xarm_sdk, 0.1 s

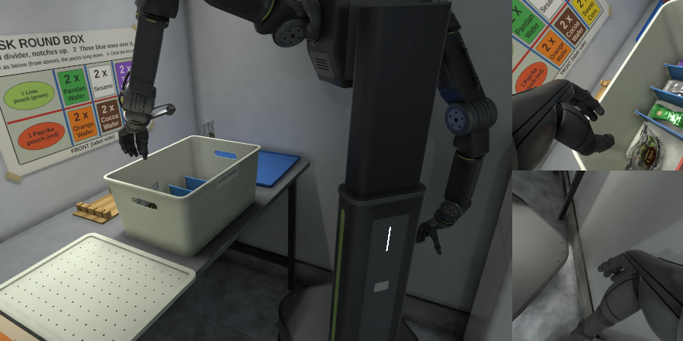R -41 -270 572, -21 0 -98, 98 0 -21, 81, tips 13 -10 103, 18 89 104, 3 90 105, -11 90 102, -24 88 86. L 131 619 973, 1 0 -100, -92 -39 0, 28, tips 13 -19 104, 18 -60 105, 3 -60 105, -10 -60 102, -23 -62 92. Base. Camera -837 544 1317, 88 -23 -41, -27 -96 -3
right.set_servo_cartesian([-41.3, -270.4, 571.8, -168.1, -0.2, 89.9])
right.set_gripper_position(850)
right.move_thumb(12.5, -10.4, 103.3)
right.move_index(17.7, 89.1, 104.2)
right.move_middle(3.3, 89.7, 105.3)
right.move_ring(-10.5, 90.0, 102.2)
right.move_little(-23.7, 87.9, 85.7)
left.set_servo_cartesian([131.3, 619.0, 973.1, -179.8, -0.3, -67.0])
left.set_gripper_position(300)
left.move_thumb(12.6, -18.7, 104.4)
left.move_index(17.7, -59.9, 105.5)
left.move_middle(3.3, -59.7, 105.4)
left.move_ring(-10.5, -59.9, 102.5)
left.move_little(-23.2, -61.8, 92.2)
base.move(0.0, 0.0, 0.0)

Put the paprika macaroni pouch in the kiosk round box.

right.set_servo_cartesian([-41.3, -270.8, 571.6, -168.1, -0.3, 89.9])
right.move_thumb(12.5, -10.3, 103.3)
right.move_index(17.8, 89.0, 104.3)
right.move_middle(3.3, 89.6, 105.3)
right.move_ring(-10.6, 89.9, 102.2)
right.move_little(-23.7, 87.8, 85.8)
left.set_servo_cartesian([131.6, 617.8, 973.5, -179.8, -0.3, -67.0])
left.set_gripper_position(298)
left.move_thumb(12.6, -18.6, 104.4)
left.move_index(17.7, -59.3, 105.9)
left.move_middle(3.4, -60.1, 105.4)
left.move_little(-23.2, -61.9, 92.2)
base.move(17.7, 22.3, -3.0)
